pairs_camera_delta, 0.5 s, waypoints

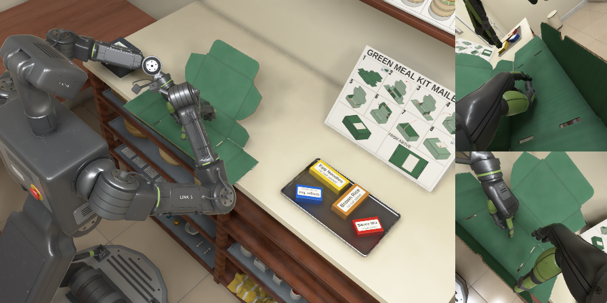R -107 -80 1527, -10 71 70, 45 -60 66, 96, tips 15 -12 123, 21 106 124, 4 106 125, -13 107 121, -28 104 102. L -160 -97 1699, 9 73 67, -79 -36 50, 0, tips 33 -78 95, 29 -110 121, 5 -41 64, -10 -38 59, -22 -38 55. Base. Camera 2084, 5 -65 -76

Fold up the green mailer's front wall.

R: position x=-27 y=+18 z=+9 rotation rx=-12.6 ry=-2.4 rz=+7.1 grip=-1 thumb thumb_x=+1 thumb_y=+0 thumb_z=+0 index index_x=+0 index_y=+0 index_z=+0 middle middle_x=+0 middle_y=+0 middle_z=+0 ring ring_x=+0 ring_y=+0 ring_z=+1 little little_x=+0 little_y=+0 little_z=+0 | L: position x=-6 y=+8 z=+8 rotation rx=+1.6 ry=-0.9 rz=+1.9 thumb thumb_x=+0 thumb_y=+0 thumb_z=+0 index index_x=+0 index_y=+20 index_z=+4 middle middle_x=+0 middle_y=+0 middle_z=+0 ring ring_x=+0 ring_y=+0 ring_z=+0 little little_x=+0 little_y=+0 little_z=+0 | base forward=+0 left=+0 turn_left=+0.0
